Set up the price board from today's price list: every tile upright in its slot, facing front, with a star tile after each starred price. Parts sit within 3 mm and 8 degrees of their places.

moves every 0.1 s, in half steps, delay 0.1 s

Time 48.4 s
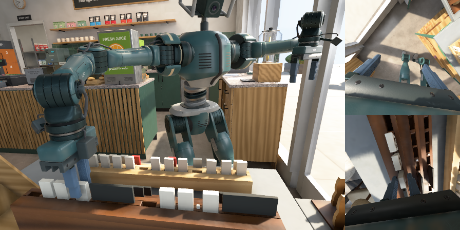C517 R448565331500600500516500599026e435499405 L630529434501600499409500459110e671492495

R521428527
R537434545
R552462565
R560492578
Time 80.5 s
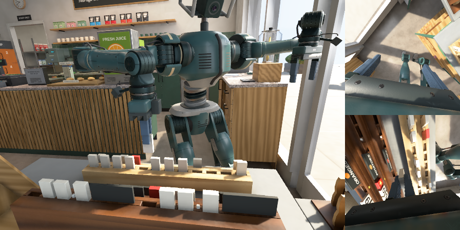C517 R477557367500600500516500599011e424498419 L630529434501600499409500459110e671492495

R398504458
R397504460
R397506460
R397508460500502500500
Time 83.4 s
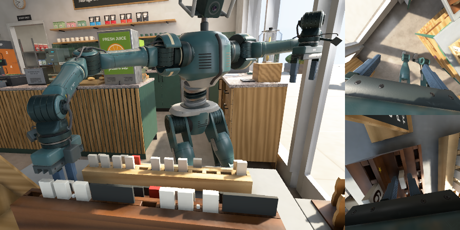C517 R430579348501600500516499599026e423501419 L630529434501600499409500459110e671492495

R503460502
R522444513
R545440529
R567456544
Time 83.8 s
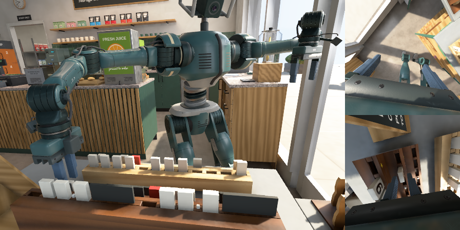C517 R433570350501600500516500599026e421499424 L630529434501600499409500459110e671492495

R579478550
R586498555
R585508557
R588514556
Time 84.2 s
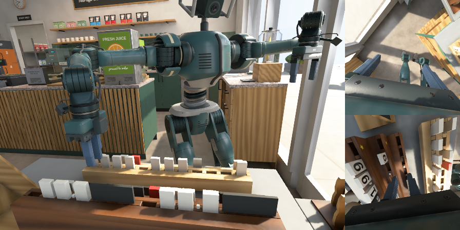C517 R447565359500600500516500599026e419498429 L630529434501600499409500459110e671492495

R586518555
R586520555
R583522556
R580524553
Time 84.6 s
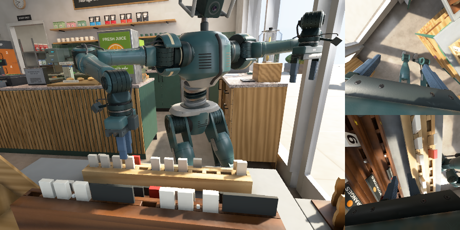C517 R465569372500600500516500599026e418498429 L630529434501600499409500459110e671492495

R575526550
R556526534
R536524522
R516514511
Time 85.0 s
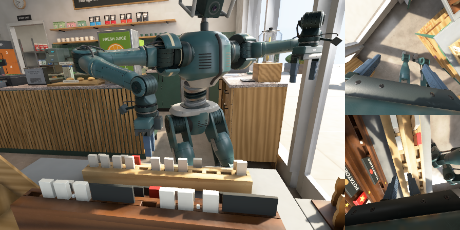C517 R480574382500600500516500599026e421499424 L630529434501600499409500459110e671492495

hold
hold
hold
R498510499
R500522500
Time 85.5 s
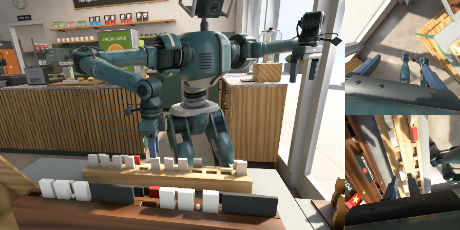C517 R482576383500600500516499599026e421500423 L630529434501600499409500459110e671492495

R500532500
R500534500
R500530500
R500522500500500500474
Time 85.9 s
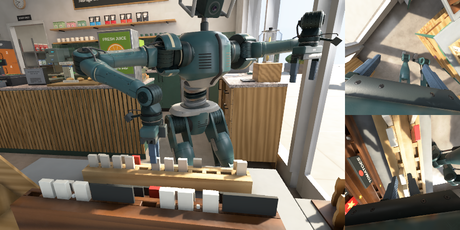C517 R482582383500600501516499599026e422501421 L630529434501600499409500459110e671492495

R500514500
hold
hold
hold
